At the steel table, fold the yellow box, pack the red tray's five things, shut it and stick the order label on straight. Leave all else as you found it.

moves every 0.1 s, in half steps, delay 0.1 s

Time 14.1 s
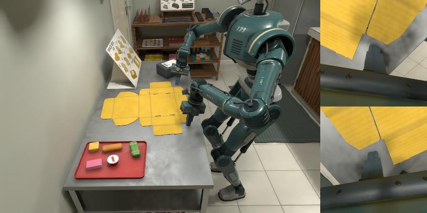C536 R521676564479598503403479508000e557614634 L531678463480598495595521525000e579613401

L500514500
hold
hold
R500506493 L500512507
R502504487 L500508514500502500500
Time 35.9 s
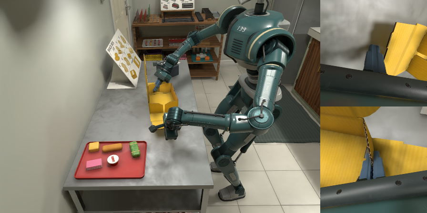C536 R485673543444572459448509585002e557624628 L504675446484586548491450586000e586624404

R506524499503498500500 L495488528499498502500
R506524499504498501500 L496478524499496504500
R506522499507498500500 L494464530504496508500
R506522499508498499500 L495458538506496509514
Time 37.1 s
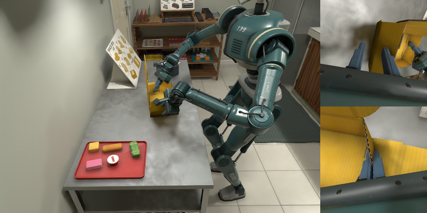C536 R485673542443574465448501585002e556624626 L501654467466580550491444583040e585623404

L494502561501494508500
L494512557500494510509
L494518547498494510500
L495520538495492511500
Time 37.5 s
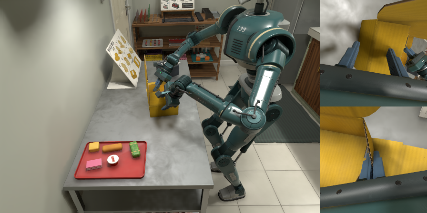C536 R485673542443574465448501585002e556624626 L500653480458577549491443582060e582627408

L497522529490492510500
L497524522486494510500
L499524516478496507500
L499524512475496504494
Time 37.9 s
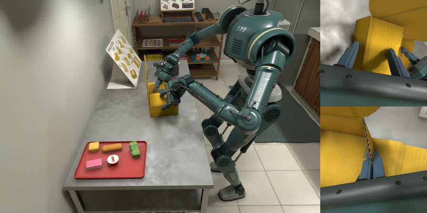C536 R485673542443575465448500585002e555624626 L499657486449576541491448585060e580632413

L500526507471498504500
L499528502469498503492e475502519
L498528499472498502500
L499530502474498502492
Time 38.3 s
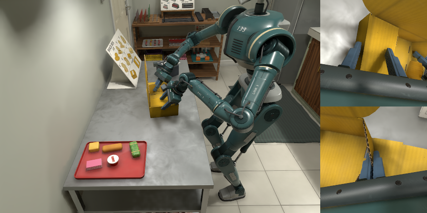C536 R485673542443575466448500586002e555624625 L499661487445580524490465593050e576633417

L498530499474498502500
L499530502476500500496
L500534500480500498500
L499538502481500496497
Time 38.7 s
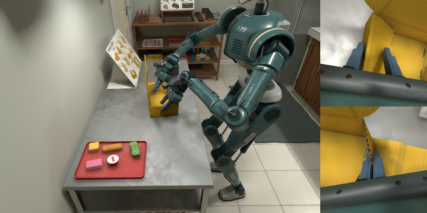C536 R485673542443575466448500586002e555624625 L499665486442581507489483598041e572634421

L500544500482502495500
L499542502483502496492
L501532498488500496500
L502522501495500497488
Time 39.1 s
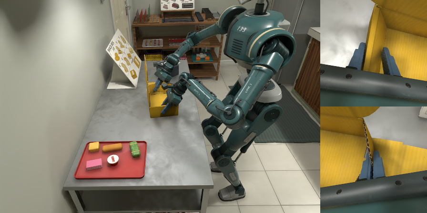C536 R485673542443575466448500586002e555624625 L499671486443582496489497599032e570636425

L500512497500502497500
L502508497500502497490
L502504494500502497490
L501500491500502497490
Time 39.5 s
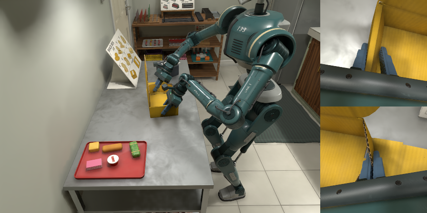C536 R485673542443575466448500586002e555624626 L499672485443582494488500599025e570636425

L500502493498502496490
L501504496
hold
L501504496496502499490
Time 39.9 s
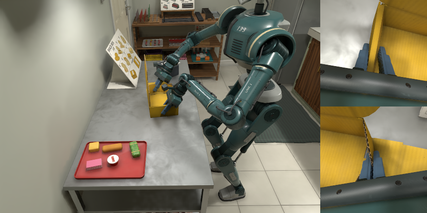C536 R485673542443575466448500586002e555624626 L499672484444583495489498599020e571636424

L501506496496502499490
L501506498497500498491
L500506500497500498492
L500504500497502498492
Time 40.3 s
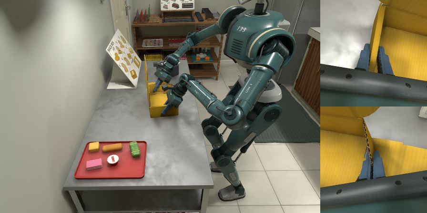C536 R485673542443575466448500586002e555624626 L499672484444582495488499599016e571636424

L500504500497502498493
L499504504498502499495
L499504504498502499495
L499504504500502500495
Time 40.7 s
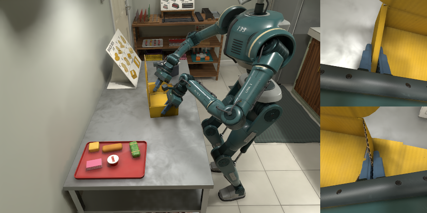C536 R485673542443575466448500586002e555624626 L499672483444583493488500599010e571635424

L500504507501502498500
hold
hold
L500522507503502500506
L500540507
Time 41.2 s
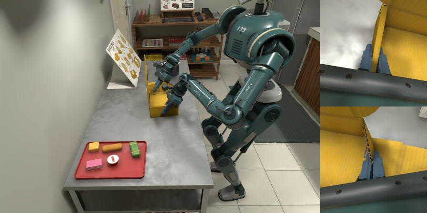C536 R485673542443575466448500586002e555624626 L499672483444583492488501599009e570635424

R504524501 L501546506
L501544506
L501538506502502497506
L501540506
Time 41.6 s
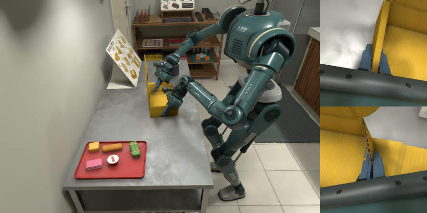C536 R485673542443575466448500586002e555624625 L499674483443582492488501599010e571637425

L499540504
L499536504
L499522504e502500497
L499508504
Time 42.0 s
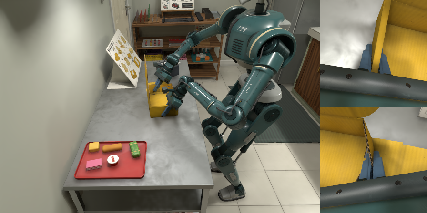C536 R485673542443575466448500586002e555624625 L500675483444583492487501599010e571637425

L498504506
L498504506502504501500
hold
hold
R504524501501498498530 L498504506502504501490
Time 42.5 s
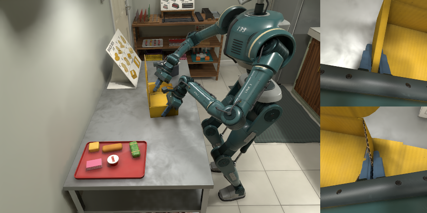C536 R485673542443575466448500586002e555624626 L500675483445583493488501599010e571636425

hold
hold
hold
hold
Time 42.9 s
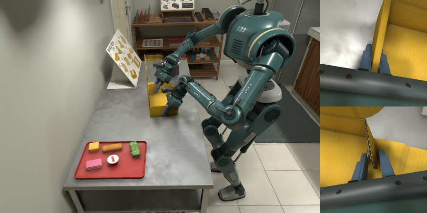C536 R485674542445576465448501585029e555624625 L500675484445583494489500599009e571636424

hold
R504504501
R506482492502500504500
R507460476502506504500
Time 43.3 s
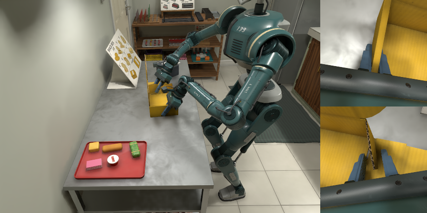C536 R486673542445576466448501586032e555624625 L500675484445583494490500600009e571636424

R508448457503514502500
R509446460503514500500
R504442481500508497500 L498504499499498502500
R500446510497506491494
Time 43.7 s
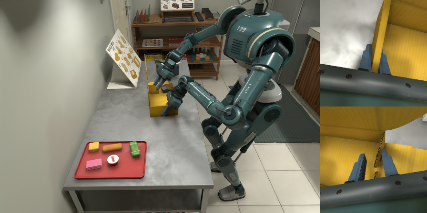C536 R488663535443577472455500589032e551625620 L500675484445583494490500599009e571636424

R500460534492506480500
R500476549488506472493
R500486559484508467500e515466542
R499492560484508467494 L500504493502500501500
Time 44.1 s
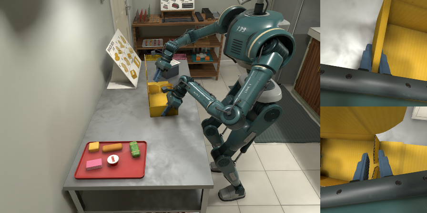C536 R488655542454583468460512591020e551620624 L500675484445583494489501599009e571636425

R498496562484510464500 L501502481505500503500
R502502560484510464495 L502502470508500503500
R502506560484508464500 L502502465509500501500
R503516558484508467500 L502502465509500501500
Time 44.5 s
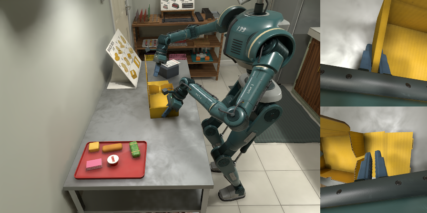C536 R488654555473588460472532590008e554614631 L500675480445583497489496599009e573635421

R502524553486508468500 L501502467508500503500
R503538541488508472492 L501502467508500503500
R503550524489506478500 L501502467508500503500
R504568508493504483500 L501502474508500503500
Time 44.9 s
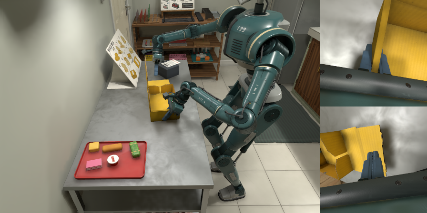C536 R488660565489587452486546587000e557614634 L501675474444583502489491599009e578633415

R504580491495502489500 L500502486
R505570486499502494500
R503538492
hold
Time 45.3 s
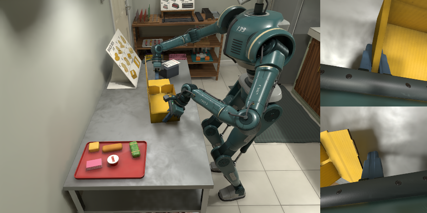C536 R489674564495586450491550586000e557620630 L501675471444583504489488599009e581632412

hold
R501498488
R502494477
R502486472499500502500 L498502499497500500500
